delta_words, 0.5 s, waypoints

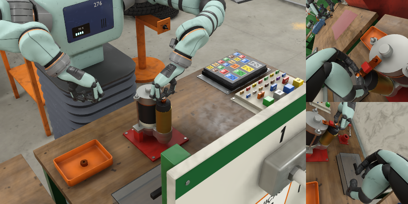R -186 542 727, 0 100 0, 98 0 -20, 6, tips 14 26 91, 15 52 91, 5 37 62. L 11 611 827, 1 100 1, 78 -1 62, 6, tips 15 -26 90, 15 -53 92, 5 -36 62. Base. Camera 795, -2 60 80, 100 3 0

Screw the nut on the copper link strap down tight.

R right 0 open 1t500500500i501500501m500500499 L left 1 tipnear 1 ccw 30 tipleft 1 close 6t500495500i501507500m500500501 B500500500
